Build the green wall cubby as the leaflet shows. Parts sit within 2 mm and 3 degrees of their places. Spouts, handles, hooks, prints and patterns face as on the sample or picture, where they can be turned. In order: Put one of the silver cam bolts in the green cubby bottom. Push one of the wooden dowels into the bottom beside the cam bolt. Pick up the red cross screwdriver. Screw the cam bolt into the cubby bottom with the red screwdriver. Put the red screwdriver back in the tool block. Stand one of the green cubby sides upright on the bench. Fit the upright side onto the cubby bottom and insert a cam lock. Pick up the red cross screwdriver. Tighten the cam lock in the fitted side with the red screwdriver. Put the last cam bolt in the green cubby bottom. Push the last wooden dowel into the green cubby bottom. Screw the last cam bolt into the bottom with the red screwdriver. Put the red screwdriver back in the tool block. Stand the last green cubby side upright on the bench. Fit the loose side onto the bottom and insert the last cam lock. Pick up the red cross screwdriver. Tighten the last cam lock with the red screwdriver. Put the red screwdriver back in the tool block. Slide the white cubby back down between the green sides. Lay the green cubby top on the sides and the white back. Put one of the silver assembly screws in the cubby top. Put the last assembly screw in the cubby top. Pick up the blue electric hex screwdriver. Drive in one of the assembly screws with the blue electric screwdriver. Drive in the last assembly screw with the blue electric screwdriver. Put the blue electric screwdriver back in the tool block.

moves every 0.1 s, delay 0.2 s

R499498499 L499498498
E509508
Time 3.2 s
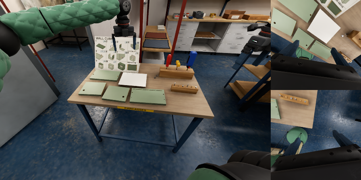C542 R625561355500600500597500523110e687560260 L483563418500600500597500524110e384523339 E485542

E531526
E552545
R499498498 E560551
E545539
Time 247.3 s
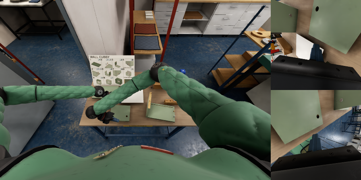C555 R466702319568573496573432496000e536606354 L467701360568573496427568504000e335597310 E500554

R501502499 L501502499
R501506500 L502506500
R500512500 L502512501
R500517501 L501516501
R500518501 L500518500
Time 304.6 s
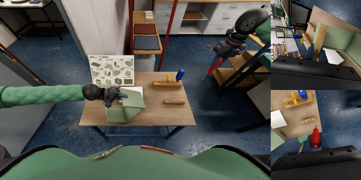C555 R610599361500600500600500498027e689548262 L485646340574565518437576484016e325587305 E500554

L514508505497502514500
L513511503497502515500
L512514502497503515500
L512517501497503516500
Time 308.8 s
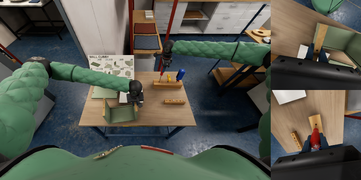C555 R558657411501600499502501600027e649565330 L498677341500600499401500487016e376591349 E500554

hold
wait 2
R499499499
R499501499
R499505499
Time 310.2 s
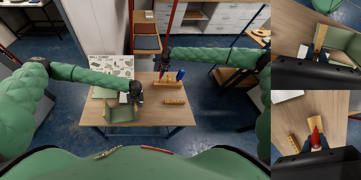C555 R557671411500600500502500600027e646571331 L498677341500600499401500487016e376592349 E500554

R499503498
hold
hold
R499498499
R499499499500500499529
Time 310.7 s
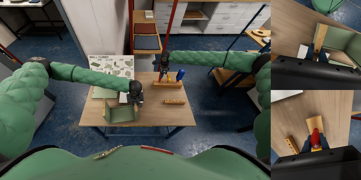C555 R557676411500600500502500600027e645575331 L498677341500600499401500487016e376592349 E500554

hold
hold
hold
hold
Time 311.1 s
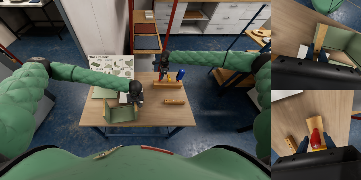C555 R557677411501600500502500600056e645575332 L498677341500600499401500487016e376592349 E500554

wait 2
L499498499500500500524
hold
R499498499
hold
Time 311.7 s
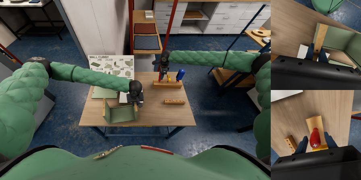C555 R557677411501600500502500600056e645575332 L498677341500600499401500487028e376591349 E500554

hold
hold
R499492499 L499494499
R499485499 L499487499
R499473499 L499475499
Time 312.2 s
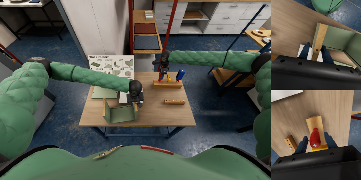C555 R557676411501600500502500600056e645574332 L498677341500600499401500487040e376591349 E500554

R499466498e500487503 L498468500500499500500
R495467495e499486504 L493474507500493500500
R489477491500500500493 L484488515500485500497
R477504483 L473509527500474500500
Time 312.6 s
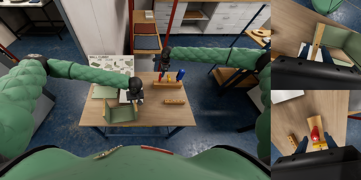C555 R557667411500600500502500600056e647570331 L497668341500600499401500487040e375587350 E500554

R467527477500500500492 L466527536500466500500
R462540473 L463536539500463500500e478516479
R513485509 L499502502500499500500
hold
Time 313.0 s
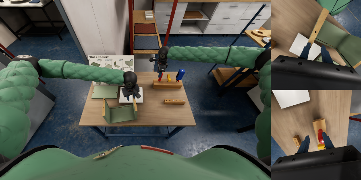C555 R547670404500600500502500600044e643574335 L491667349501600499407500464037e368587346 E500554

hold
L501499497500500501500
hold
R496498497500500500486 L499499499500500500493
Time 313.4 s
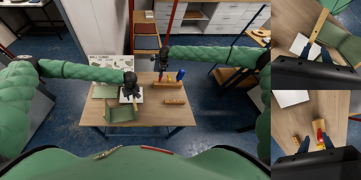C555 R552664407500600500502500600044e646570332 L491667349501600499407500463037e367586346 E500554

R489498492e492500507 L499497499
R479498484 L499494499
R465498474 L499490499
R456502467 L494488505
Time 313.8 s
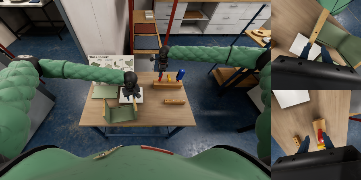C555 R549664405500600500503500600030e645569333 L491667349501600499407500463030e367586346 E500554

R454509466 L484488517
R460521470e473518516 L474494528500497500500
R469534477e474522513 L468503535500492500500
R476546482500499500500e475530509 L466517536500482500500
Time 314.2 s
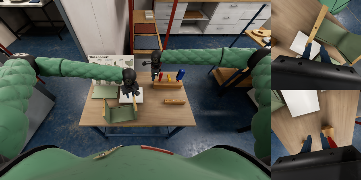C555 R531667393500600500502500600030e637574338 L487662354501600499407500463030e362582344 E500554

R485554488e477535505 L470533532500470500500
R490553491e478532504 L473544528500462501500
R494544493 L474547526501459501500
R496530495 L475546524501459501500
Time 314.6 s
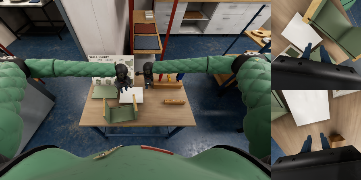C555 R522688386501600500502500600030e629587341 L474673370501600498425500434030e356587337 E500554

R497516497 L477543523501462501500
R498506497 L479538520501466501500e504522493
L484529516501474501500e505516496
L490519511501482500500e506513498
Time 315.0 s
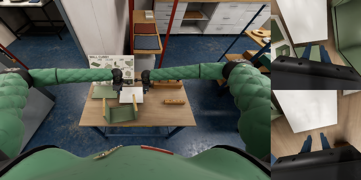C555 R520700385500600500502500600030e626592340 L463693381500600499475499403030e354598331 E500554

L495510505501490500500
L498504501
R501499499 L500500500500499500500
hold
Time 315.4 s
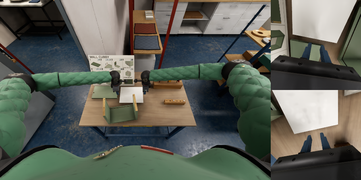C555 R520701385500600500502500600030e626592340 L459701385500600500498500400030e354601330 E500554

hold
hold
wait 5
R502499499 L501499499
L502499499
